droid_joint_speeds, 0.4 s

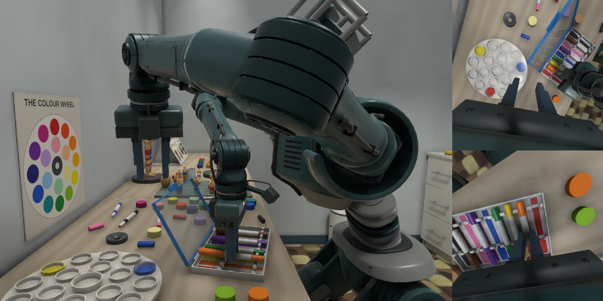R joints 110 -14 -108 100 108 -66 -62, 268 130 37, -2 -1 -100, 22 98 -1, 11. L joints 117 53 -95 107 -63 88 -24, 420 184 220, 3 -24 -97, -99 -17 1, 34. Torso joints 273. Base. Camera 289 728 331, -1 -99 -13, -100 1 1

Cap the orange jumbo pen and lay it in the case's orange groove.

[-0.06, -0.01, -0.05, 0.00, -0.06, 0.06, 0.01, 0.77, 0.00, 0.00, 0.00, 0.00, 0.00, 0.00, 0.00, 0.69, 0.000, 0.000, 0.000, 0.000]
